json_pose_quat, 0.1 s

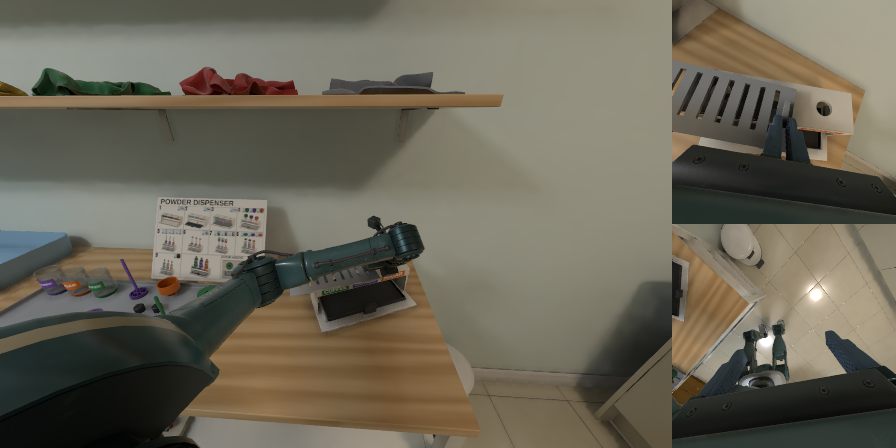R 404 -255 497, 0 0 -100, 0 -100 0, 110. L 592 254 158, 43 48 -76, 75 -66 1, 7. Base. Head 34 27. Camera 105 52 553, 74 50 -45, 56 -83 0
{"right": {"position": [0.404, -0.255, 0.497], "rotation": [0.000, 1.000, 0.000, 0.000], "gripper": 0.110}, "left": {"position": [0.592, 0.254, 0.158], "rotation": [0.140, -0.854, -0.391, -0.314], "gripper": 0.007}, "base": [0.000, 0.000, 0.000], "head": [0.597, 0.466]}

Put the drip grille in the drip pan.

{"left": {"position": [0.609, 0.200, 0.156], "rotation": [0.144, -0.849, -0.402, -0.312], "gripper": 0.000}}
